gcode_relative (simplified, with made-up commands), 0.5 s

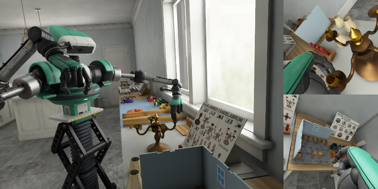R 436 -334 464, -1 0 -100, 98 18 -1, 40, tips 15 9 117, 15 85 118, 6 43 74, -10 40 66, -22 39 59. L 500 331 197, -1 1 -100, -29 96 2, 36, tips 15 -21 124, 23 -72 126, 7 -72 125, -10 -41 66, -22 -40 59. Base. Camera 957 -727 538, -54 83 -16, 84 54 -8

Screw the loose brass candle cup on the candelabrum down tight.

T1 G91 G1 X0.0 Y0.0 Z0.0 A0.0 B0.0 C0.0 S40.6
T2 G91 G1 X-1.9 Y0.4 Z-0.4 A0.0 B0.1 C45.5 S35.8
T2 M100 (little) 0.9 1.0 0.7
